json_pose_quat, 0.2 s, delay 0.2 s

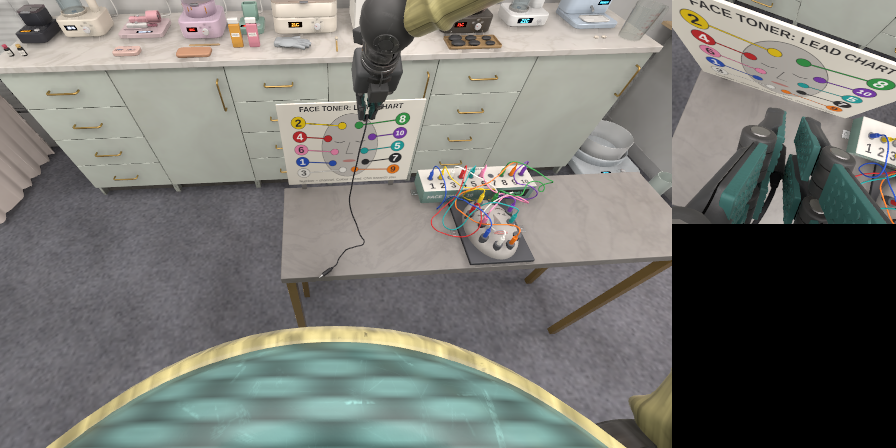R 738 -67 414, 46 5 -89, 10 -99 0, 11. Base. Camera 124 0 809, 60 0 -80, 0 -100 0
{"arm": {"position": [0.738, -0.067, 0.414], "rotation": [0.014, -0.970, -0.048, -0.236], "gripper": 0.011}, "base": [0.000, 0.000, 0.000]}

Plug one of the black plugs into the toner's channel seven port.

{"arm": {"position": [0.732, -0.110, 0.500], "rotation": [0.006, -0.984, -0.033, -0.173], "gripper": 0.006}}
